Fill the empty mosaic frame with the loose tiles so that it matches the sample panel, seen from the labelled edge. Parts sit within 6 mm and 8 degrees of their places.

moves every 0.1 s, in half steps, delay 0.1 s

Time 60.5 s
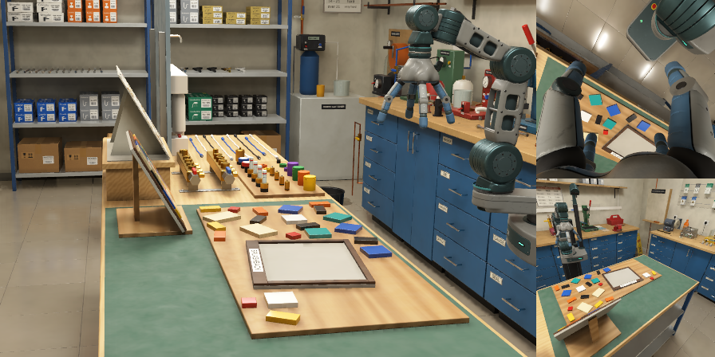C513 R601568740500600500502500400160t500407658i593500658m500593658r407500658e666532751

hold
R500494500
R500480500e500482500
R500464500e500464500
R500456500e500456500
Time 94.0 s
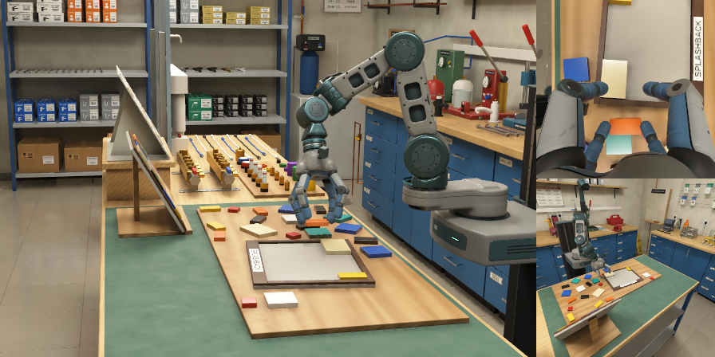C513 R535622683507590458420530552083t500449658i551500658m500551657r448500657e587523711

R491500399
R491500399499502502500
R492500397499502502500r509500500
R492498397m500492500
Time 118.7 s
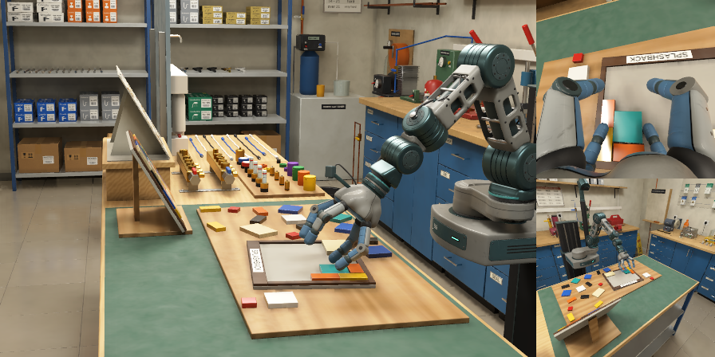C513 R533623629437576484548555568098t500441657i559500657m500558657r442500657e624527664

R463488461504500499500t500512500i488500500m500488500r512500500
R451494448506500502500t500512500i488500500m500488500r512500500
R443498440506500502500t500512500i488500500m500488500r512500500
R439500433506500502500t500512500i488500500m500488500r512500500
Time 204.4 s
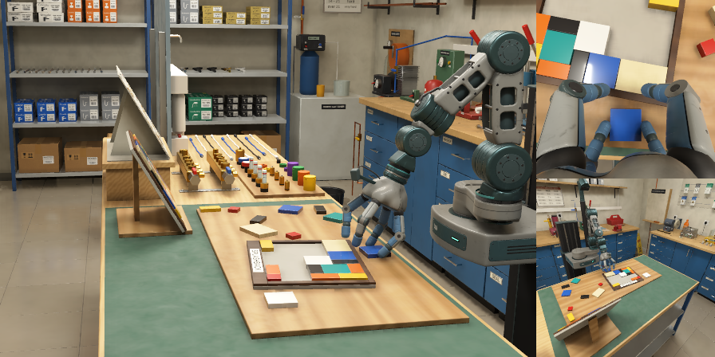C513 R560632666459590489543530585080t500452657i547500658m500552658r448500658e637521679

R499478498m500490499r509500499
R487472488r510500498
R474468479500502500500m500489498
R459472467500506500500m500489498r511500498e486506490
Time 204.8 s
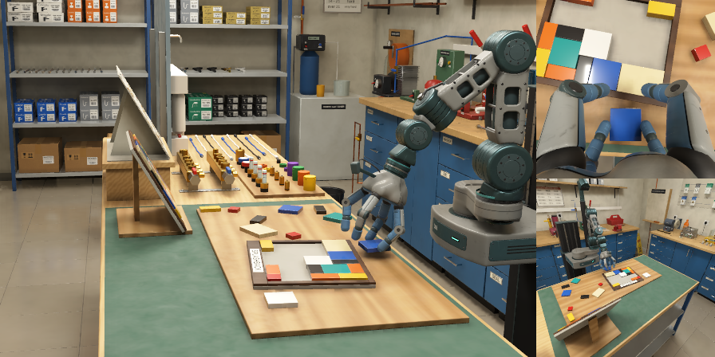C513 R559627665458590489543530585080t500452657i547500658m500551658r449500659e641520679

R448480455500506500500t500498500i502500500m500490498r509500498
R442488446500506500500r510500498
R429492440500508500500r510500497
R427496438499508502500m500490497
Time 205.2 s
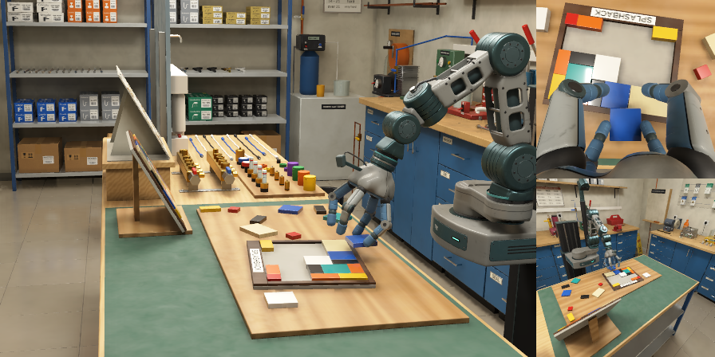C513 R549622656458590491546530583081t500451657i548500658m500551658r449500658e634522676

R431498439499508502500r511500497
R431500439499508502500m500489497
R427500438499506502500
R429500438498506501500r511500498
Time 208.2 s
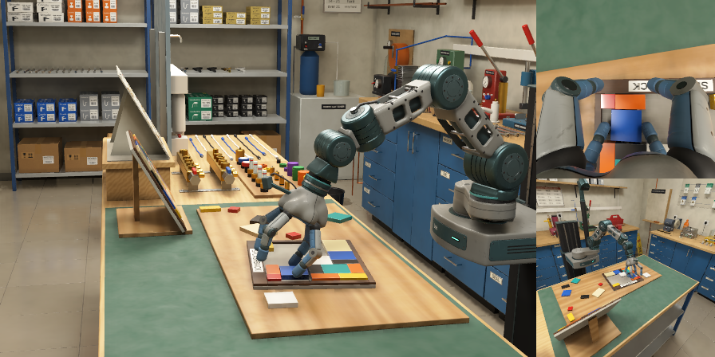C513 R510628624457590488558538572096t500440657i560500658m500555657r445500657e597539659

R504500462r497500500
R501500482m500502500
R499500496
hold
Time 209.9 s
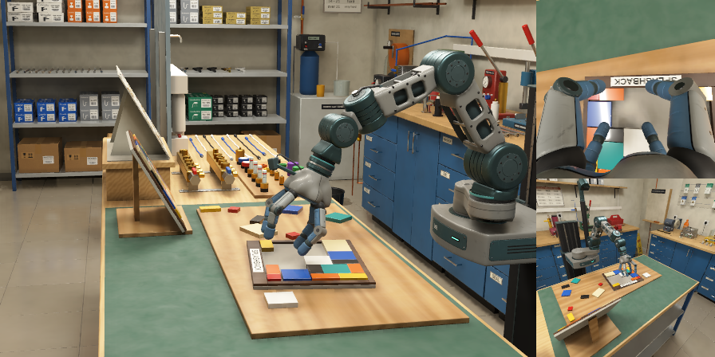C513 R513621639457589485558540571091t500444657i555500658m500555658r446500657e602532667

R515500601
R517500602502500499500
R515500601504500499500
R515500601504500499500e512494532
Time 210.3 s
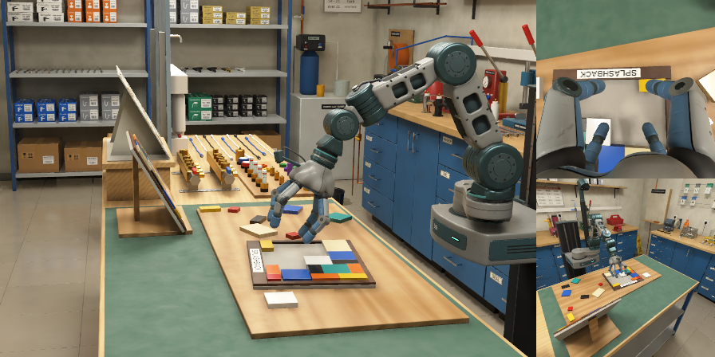C513 R517621661457589487558538572095t500443657i557500658m500557658r444500657e607528676

R515500601504500499500e513496530
R517500602
R515502601502500499500
R513502601504500499500
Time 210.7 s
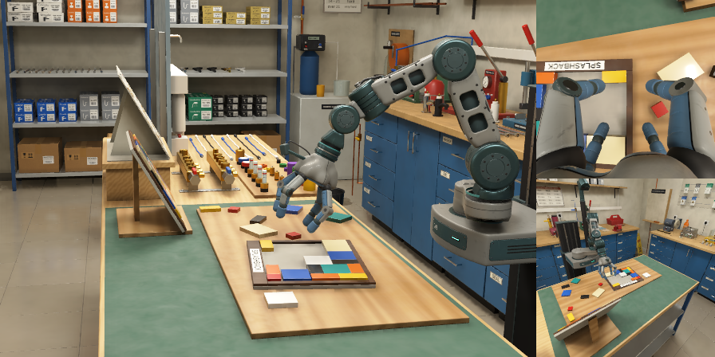C513 R520621683457590489558537573095t500443657i557500658m500557658r444500657e609526683

R515500601
R515500601502500501500
R515500603502500501500
R515500603504500499500
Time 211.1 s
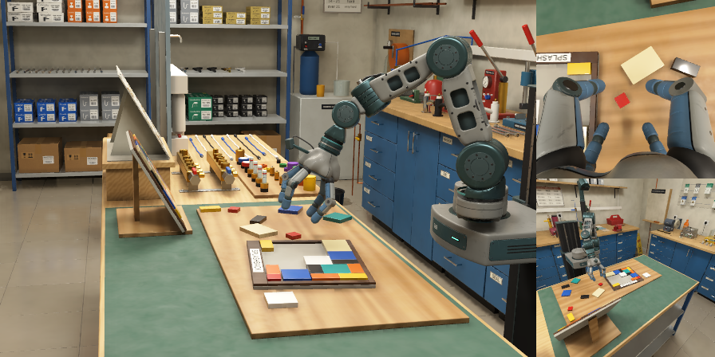C513 R524621705457590491557535574095t500443657i557500658m500557658r444500657e609525690

R515500601
R516500599502500499500
R515500601504500501500
R515502601e487512544
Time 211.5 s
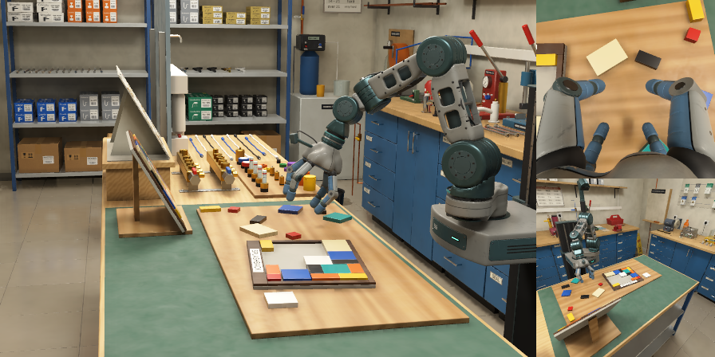C513 R527621727457590493557533575095t500443657i557500658m500557658r444500657e606525698

R515506601502500501500
R517508602502500499500
R516508599504500499500
R513508584
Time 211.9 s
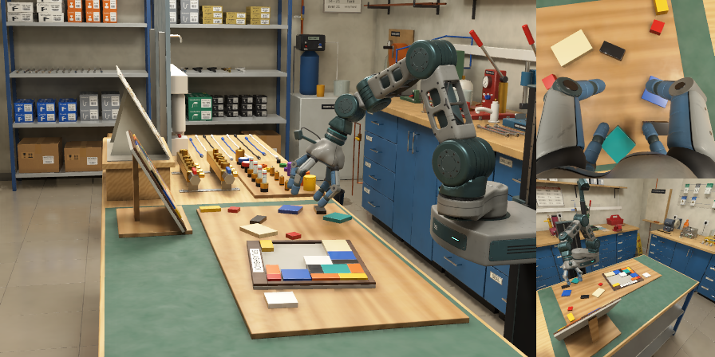C513 R531622749457590495557532576095t500443657i557500658m500557658r444500657e602527708

R510510567
R505512545
R504510526502500501500
R501508511
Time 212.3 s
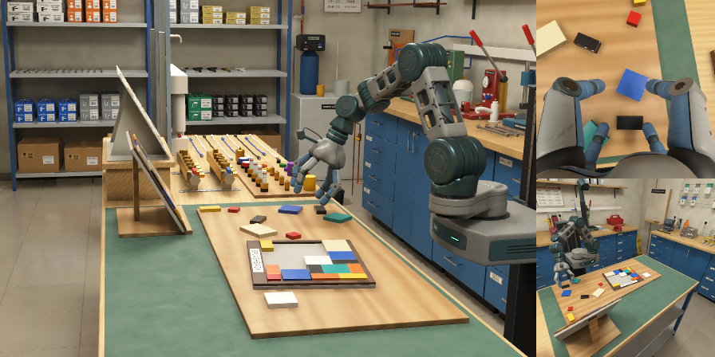C513 R533625762457590495557531576095t500443657i557500658m500557658r444500657e599530717

hold
R500502500
hold
hold
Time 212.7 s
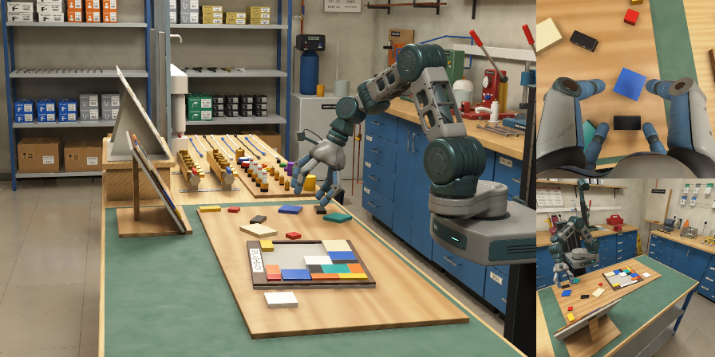C513 R533626762457590496557531577095t500443657i557500658m500557658r444500657e599530718

hold
R501516504500502500500
R502530507
R501530504
R500522500
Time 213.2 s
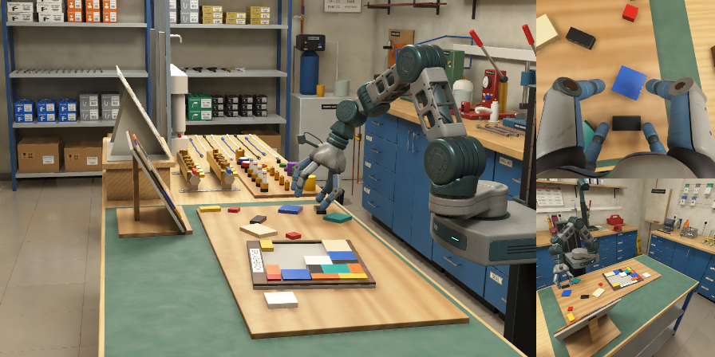C513 R533629763457590496557531576095t500443657i557500658m500557658r444500657e598531720

R501516498
R500512500t500505500i495500500m500495500r505500500
R500510500m500495500
R500512500t500505500i495500500m500495500r505500500
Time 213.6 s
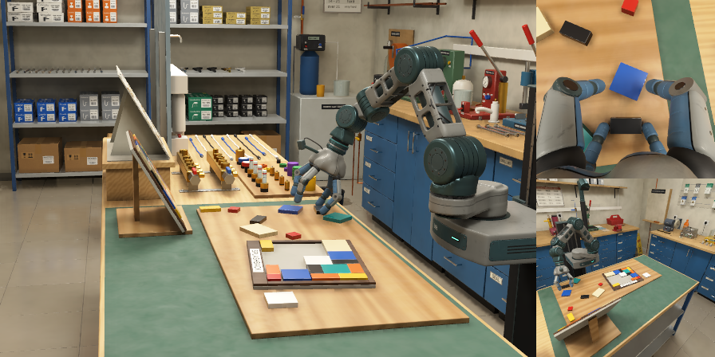C513 R533632763457590497557530576094t500443657i556500658m500556657r444500657e597532721

Rt500505500i495500500m500495500r500500501
Rt500501500i499500500m500499500r501500500
Rt500505499i492500498m500491499r509500499
Rt500511498i481500496m500480497r520500497
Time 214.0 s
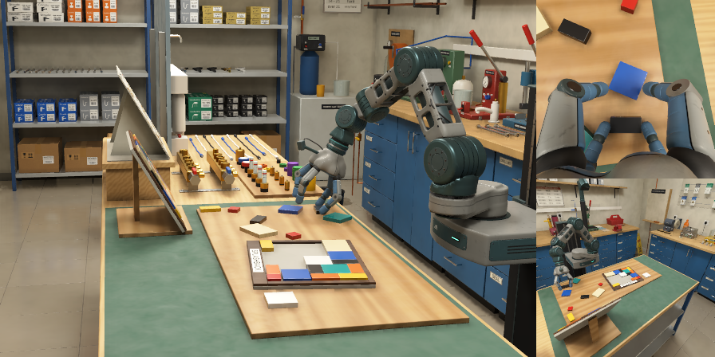C513 R533632764457590497557530576085t500449657i551500658m500553657r447500657e597532721

Rt500518495i471500491m500469492r531500492
Rt500514496i477500493m500471493r529500493
Rt500493502i513500503m500496501r502500501
R497504497t500487504i521500506m500496501r502500501
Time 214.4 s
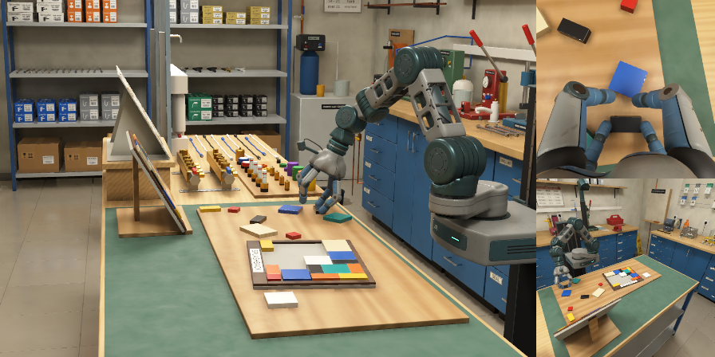C513 R533632764458590497557530576066t500466653i525500651m500551657r450500657e597532721

R499500498m500495501r503500501
R499490498m500493500
R499478498m500492500r505500500
R495466486m500492499r507500499
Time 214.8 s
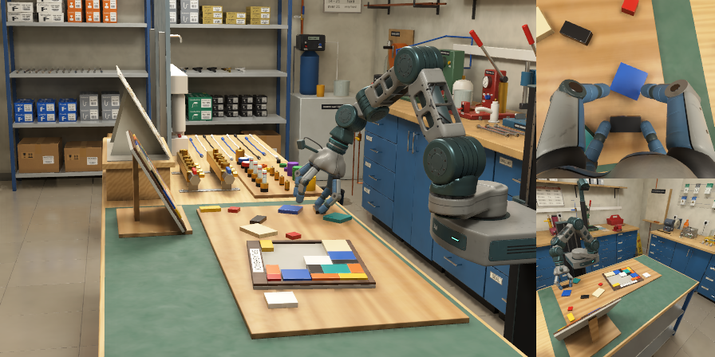C513 R533631763457590496557530576080t500452657i547500657m500552658r448500658e597532721

R492462469m500492499r508500499
R484466444m500491499r509500499
R478474426t500498500i502500500m500493499r508500499
R474484411m500492498e518492445
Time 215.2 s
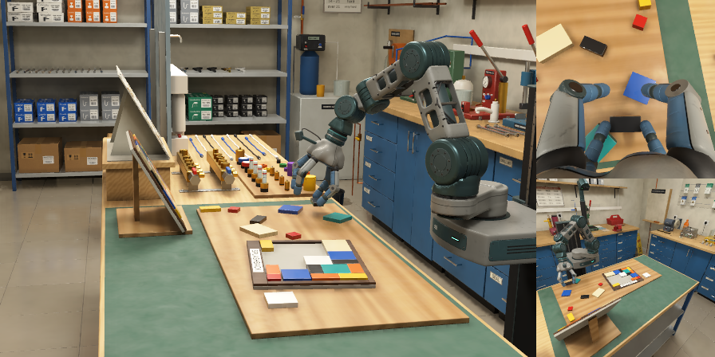C513 R530623754457590496557531576079t500452657i547500657m500551658r448500658e600528714

R470490401r509500498
R469494397
R469498397
R469500397m500491498r510500498
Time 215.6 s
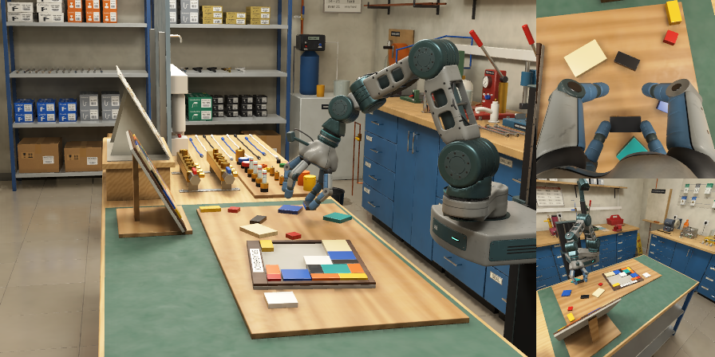C513 R524622733457590496557531576081t500451657i549500657m500551658r448500658e603527703

R469500395
R469500395
R469500397t500498501i502500501m500492499r508500499
R469500395
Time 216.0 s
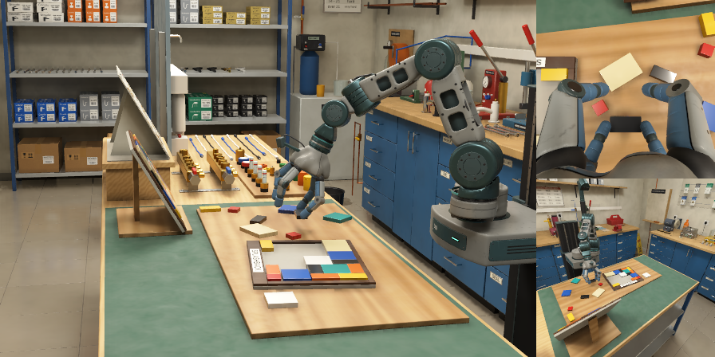C513 R517622711457590496557530576082t500451657i549500657m500551657r449500658e603526693

R469500395t500499500i502500500
R469498397
R469498397
R471500397499502502500e486520459
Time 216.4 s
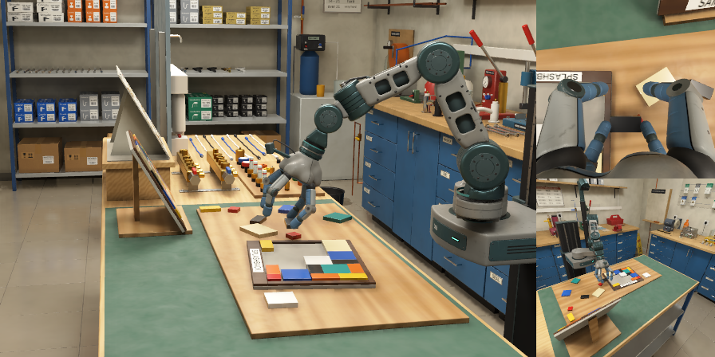C513 R510622688457590497558530576083t500449658i551500657m500551658r449500658e601527685

R471500395
R471500395
R469502397
R470506408
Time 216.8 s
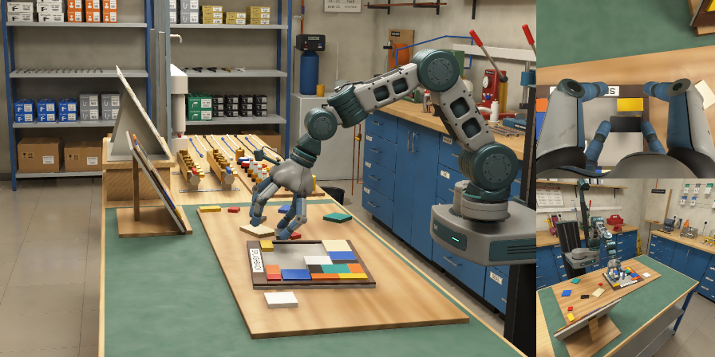C513 R504622665457590497558531575083t500449657i551500657m500551658r449500658e597532676

R475506419
R481506437
R487508455
R491508471m500491498
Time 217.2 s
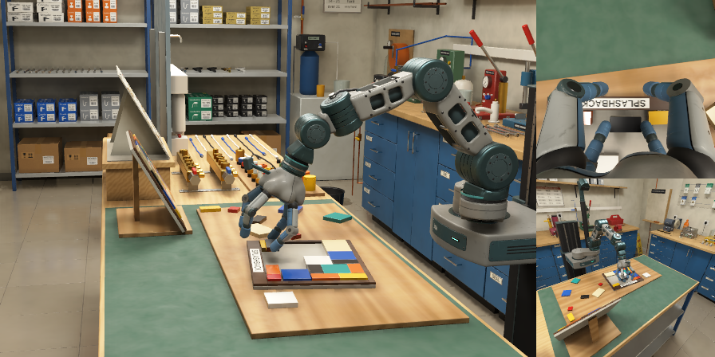C513 R499624649457590497558530575083t500449657i551500657m500551658r449500658e592536669

R496510484r508500498
R497508495
R501506498r509500498
Rm500492499
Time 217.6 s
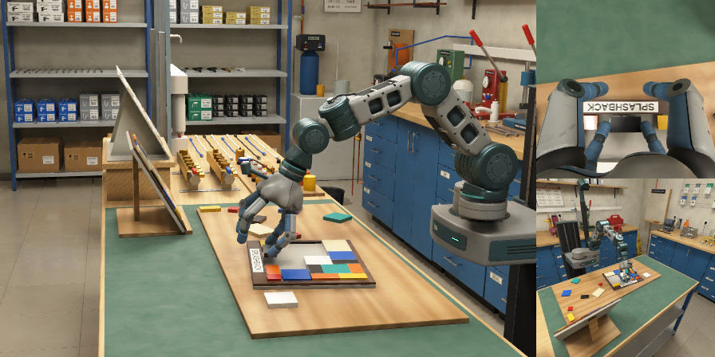C513 R498625646456590497558531575082t500449657i551500657m500551657r448500657e590538666

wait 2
Rr509500499
hold
R500502500
R502506501
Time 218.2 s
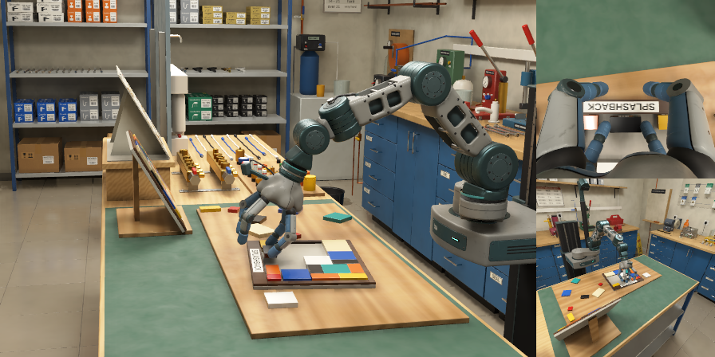C513 R498626646456590497558531576083t500449657i551500657m500551657r449500657e590538666

R502512501500502500500
R502516501
R498516499
R496512501t500496500i504500500m500495500r506500500
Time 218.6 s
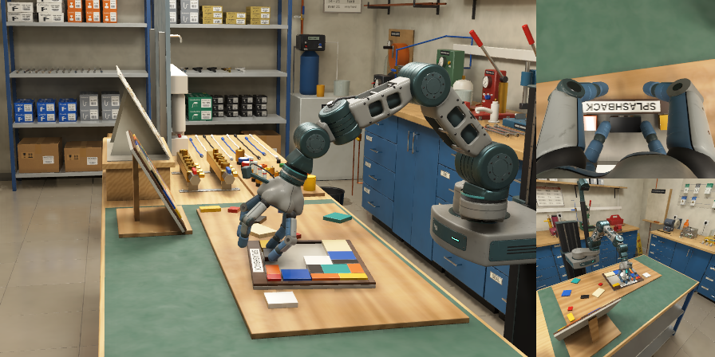C513 R498628646456590497558531575083t500449657i551500657m500551657r449500657e590539666

Rt500490500i509500500m500503500r499500500
R498500499498500499500t500491500m500504500r497500500
R498494501486500498500m500505500r496500500
R493488504474500497500t500501500i501500500m500503500
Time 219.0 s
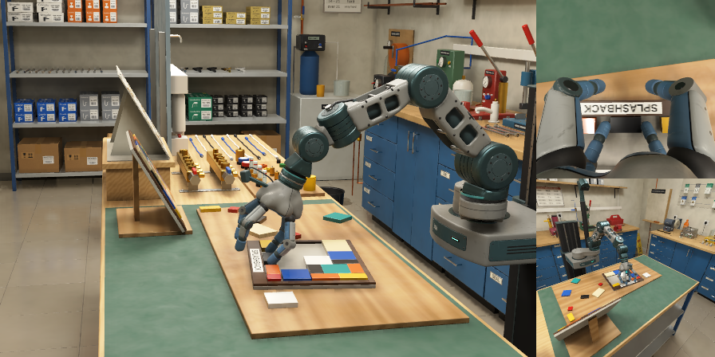C513 R497630646456590497558531575093t500441657i558500657m500554657r447500658e588540666

R495490486476500498500t500501500m500503500r496500500
R503496457
R506500454m500502500r497500500
R502500476
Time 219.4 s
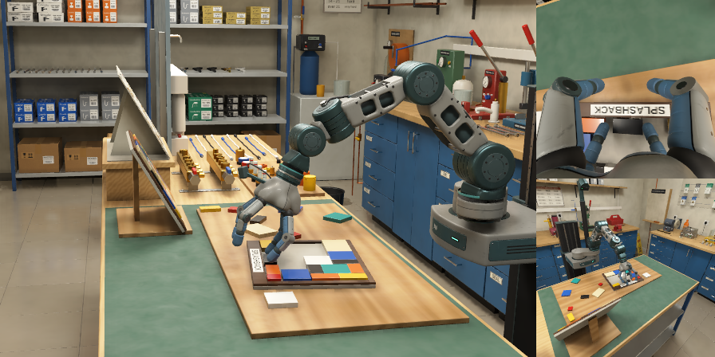C513 R497628642457589484559541570097t500441657i559500657m500558657r443500657e588539669

R499500496
hold
R501500496
Rm500499500
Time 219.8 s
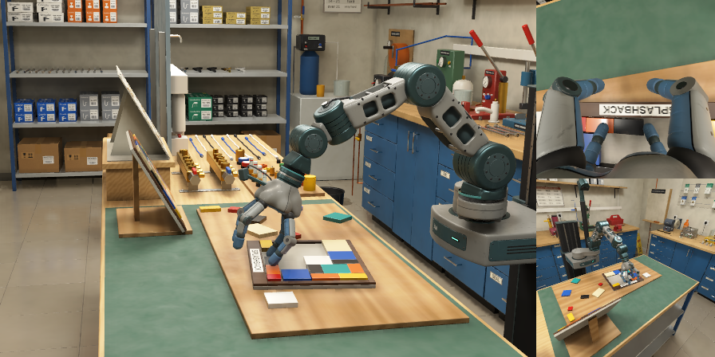C513 R497628639457589484559541570099t500441657i559500657m500560657r442500658e588539668

hold
Rm500498500
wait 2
R500484508m500497500
R500472515
R508476502m500498500
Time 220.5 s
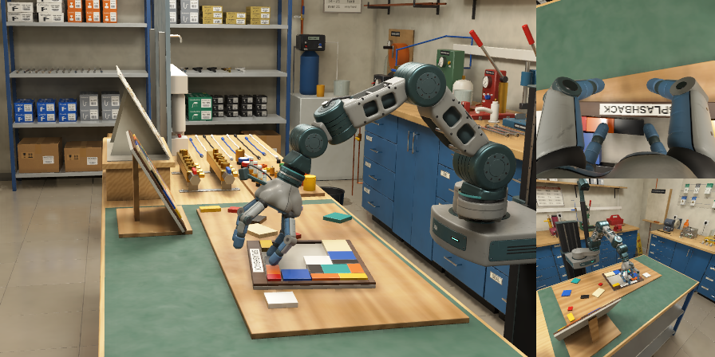C513 R497627639457589484559541570099t500441657i559500657m500559657r442500658e588539668

R518490480m500501500
R527496459500498500500m500501500e522502481
R530498456e524504477
R525500467
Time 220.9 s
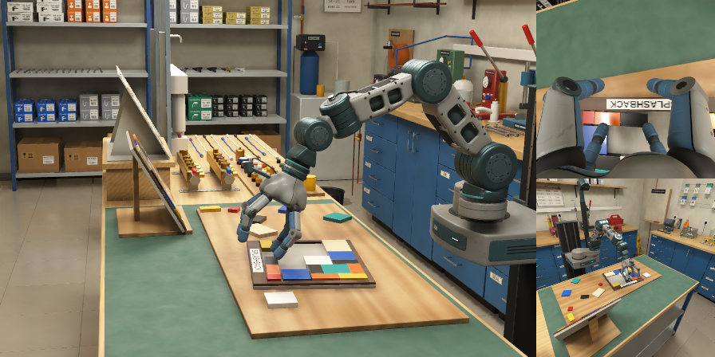C513 R501624635457589484558541570098t500441657i559500657m500558657r442500658e592537667

R514502479
R507504489
R503504497
hold
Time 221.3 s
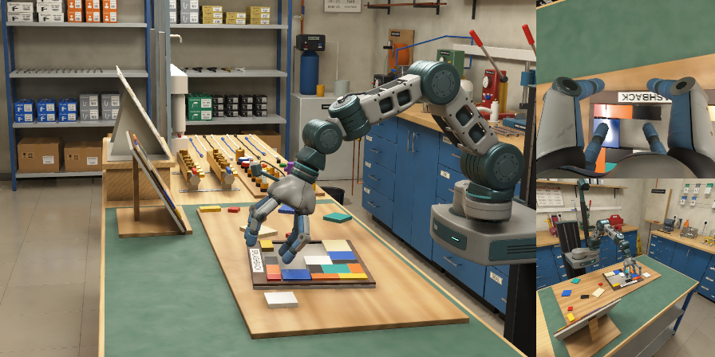C513 R504624630457589484558541570098t500441657i559500657m500558657r442500658e594538664

hold
hold
hold
R500508500
R500518500501500498500
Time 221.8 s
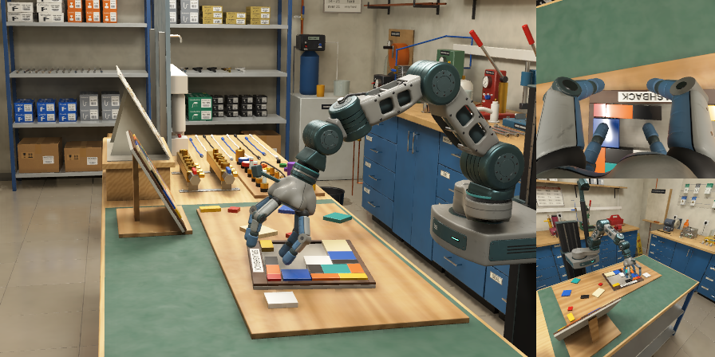C513 R504624630457589484558541570098t500441657i559500657m500558657r442500658e594538664

R500518500
R498512499
R494506500
R488502499
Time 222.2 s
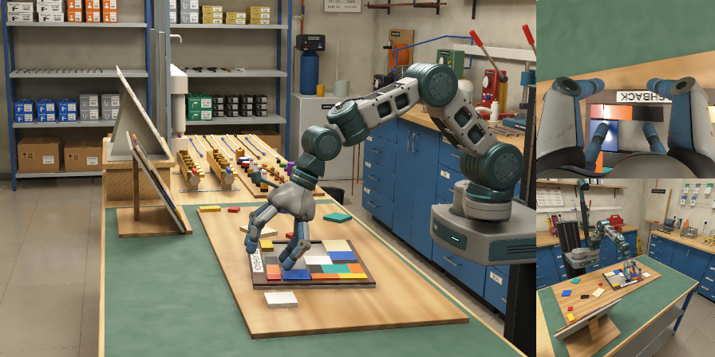C513 R504628630458589484559540570098t500441657i559500657m500558657r442500658e593539664

R488500499
hold
hold
hold
Rm500499500
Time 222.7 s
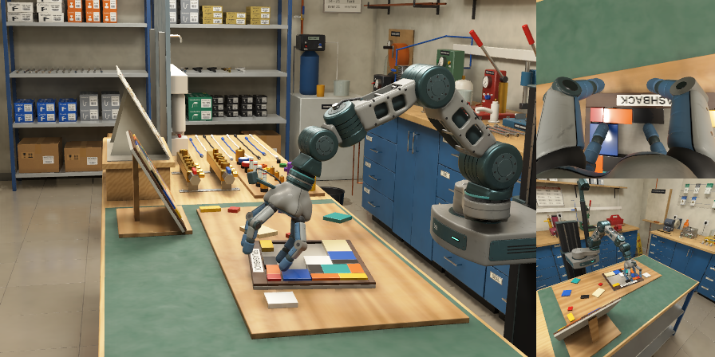C513 R502628630458589484559540570099t500441657i559500657m500559657r442500658e591540663

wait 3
Rm500498500
hold
R498500501
hold
hold
R508486500
R514470504
R508468519499496504500
R491476535500494508500t500494500i506500500m500506500r494500500
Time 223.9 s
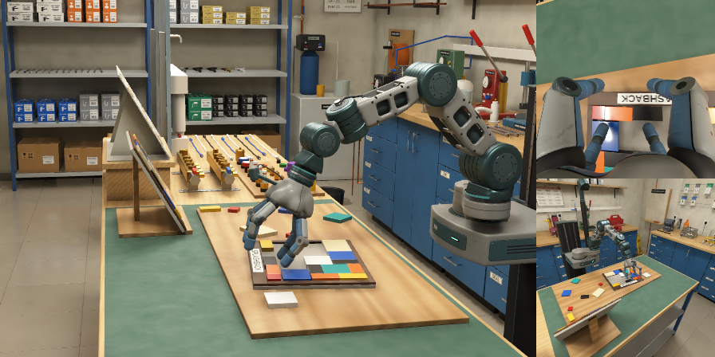C513 R504625630458589484559540570097t500441657i559500657m500558657r442500658e593538664

R482480555501490511500m500507500
R479482571502486515500i505500500
R480484586501484519500t500492500i509500500m500510500r491500500
R482486594501482521500t500495500i506500500m500506500r494500500
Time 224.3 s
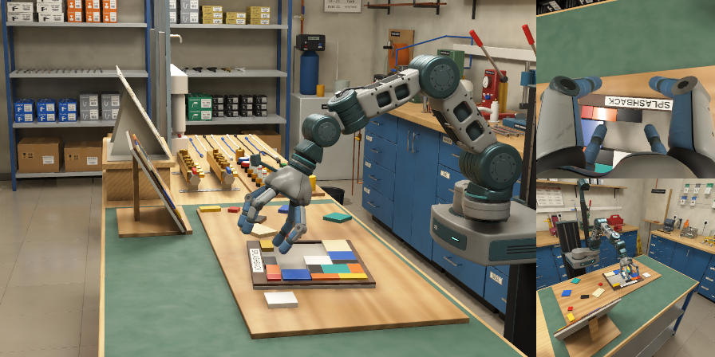C513 R501620641452586481550544575108t500436657i564500657m500563657r437500658e596534670

R485488599501482521500t500488500i513500500m500513500r487500500
R486492600499482520500t500495500i505500500m500506500r494500500
R488494600497480520500t500492500i508500500m500508500r492500500e497498559
R488496602497480520500e490508562
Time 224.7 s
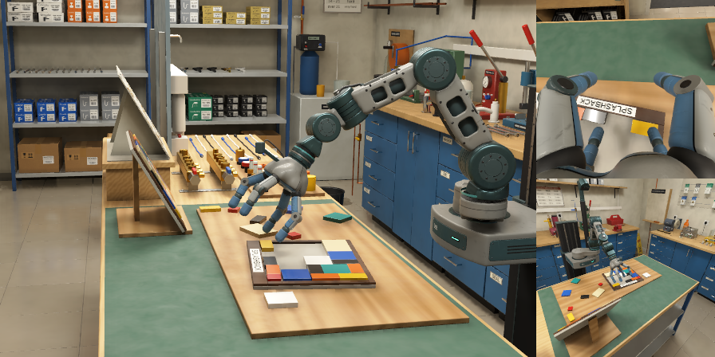C513 R497617662442577474531550581129t500426658i574500658m500574658r426500658e597531682

R490498601496480522500t500497500e480510567
R490500603494480521500
R489504605494480521500
R490506603493480519500
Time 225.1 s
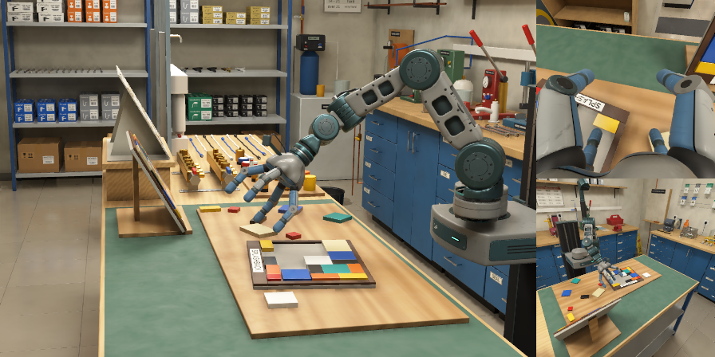C513 R495616684435567464510555583136t500422658i578500658m500578658r423500658e593533696

R492508587494484517500
R495510569495486513500
R497512545496490509500
R497512528497494505500
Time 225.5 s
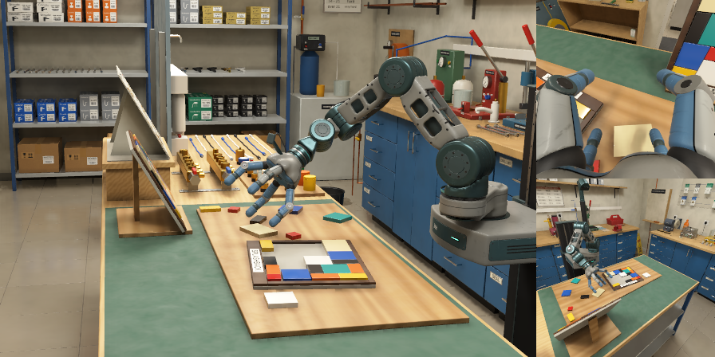C513 R493617702432557453493559581137t500422658i578500658m500578658r423500658e586539714

R499510512
R501506502
hold
R500502500
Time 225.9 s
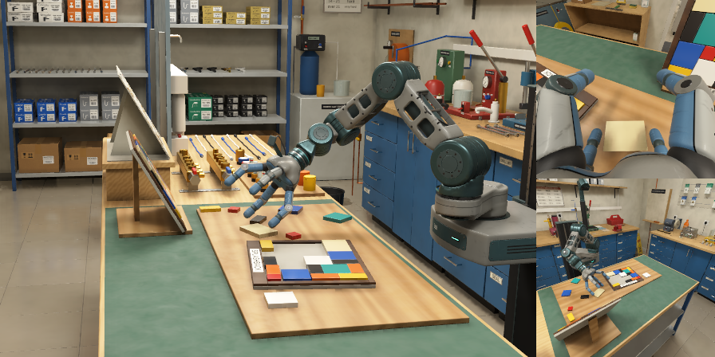C513 R493619706432554450489559580137t500422658i578500658m500578658r423500658e583541718

hold
hold
R500514500
R499530498500498500500
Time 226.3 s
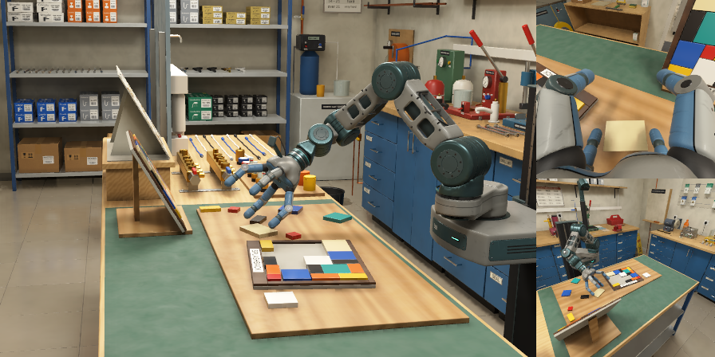C513 R493619706432554450489560580137t500422658i578500658m500578658r423500658e583541718

R499532498e492524506
R500526500e494522507
R502518501
R500514500t500504500i496500500m500496500r504500500
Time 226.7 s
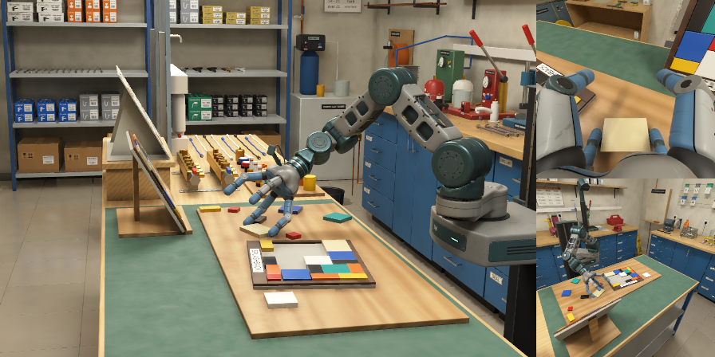C513 R493625705433554450488560579136t500422658i578500658m500577658r423500658e581546720

R499518502m500496500r504500500
R500520500t500504500i496500500m500496500r499500500
Rt500504500i495500500m500502500
Rt500504500i495500500m500502500
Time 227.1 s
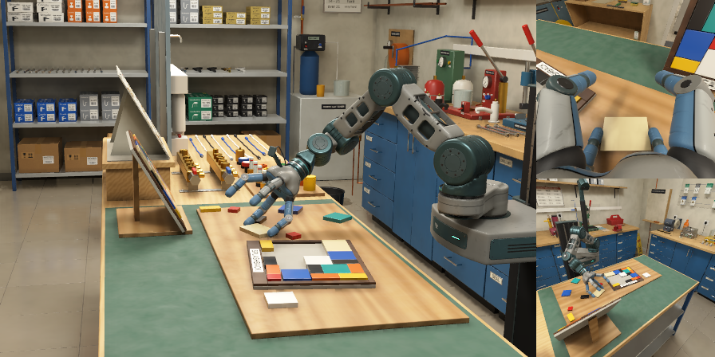C513 R493626706432554450488559580129t500426658i574500658m500574657r427500658e581546720

Rt500501500i499500500m500499500r500500499
Rt500504501i493500501m500491501r509500501
Rt500511501i482500501m500479501r520500501
Rt500519500i471500499m500468499r532500499
Rt500514500i478500499m500471500r528500500
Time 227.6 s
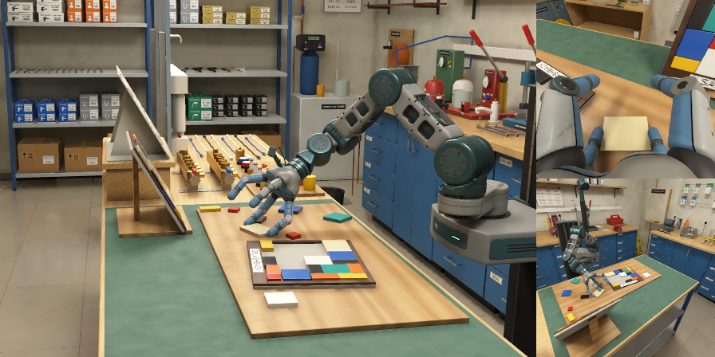C513 R493626706433554450489559580118t500435659i562500659m500572658r428500658e581546720

R498512499t500492499i512500499m500497500r502500500
R498510499m500497500r503500500
R498506499m500496500
R498502499m500495500r504500500
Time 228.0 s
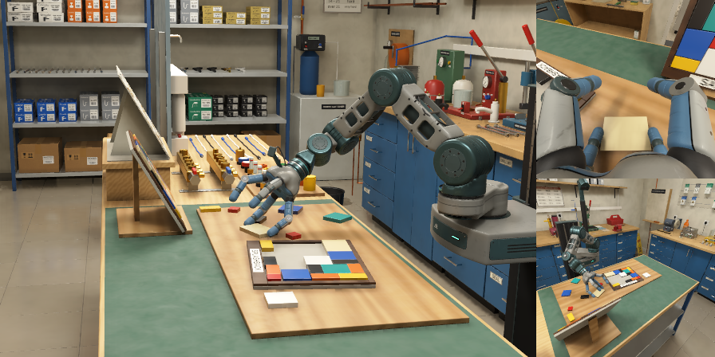C513 R493626706433554450489559580120t500433658i564500658m500573657r428500657e581546720

R500498500m500494500r505500500
R500492500r506500501
R500484500m500492501r508500501
R500478500
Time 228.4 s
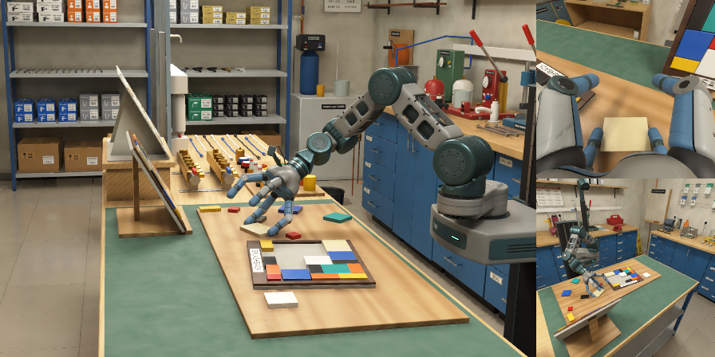C513 R493625706433554450489560580123t500431658i568500658m500573657r427500657e581545720

R503472488500502500500m500491501r509500501
R507466473500506500500m500490501r510500501
R514466452500512500500m500489501r511500501
R519472435500516500500t500498500i502500500m500490501r510500501
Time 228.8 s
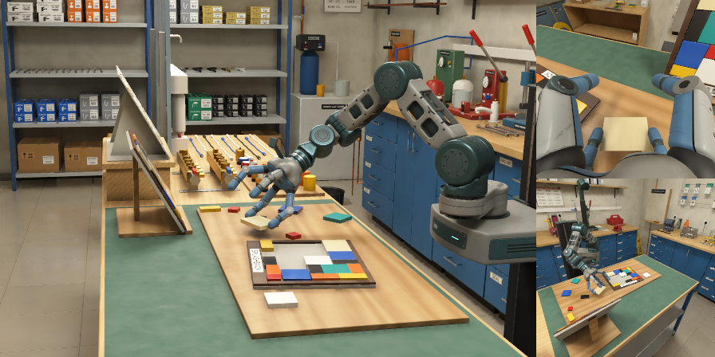C513 R494619702431554452491560580123t500431658i569500658m500573657r427500657e584541716

R523482421500520500500
R527490412502522501500
R528494406502522501500r511500501e559474416
R528496406500524500500m500489501e558480418
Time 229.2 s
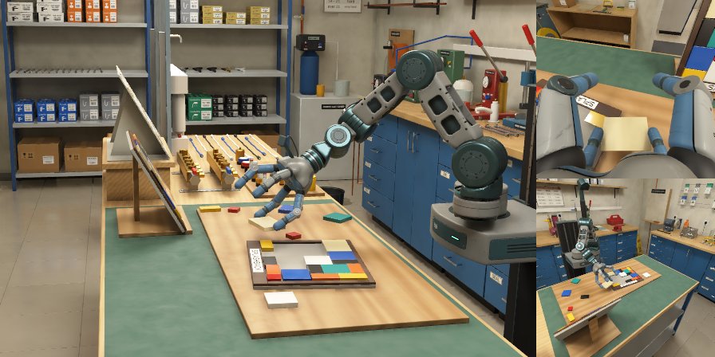C513 R499615685424554463503560580124t500429658i570500658m500573657r427500657e595533701

R528500408501524498500e556482421
R527500406501524498500m500488501r512500501
R528502406500524500500
R528504406502524501500t500498500i502500500m500490501r510500501
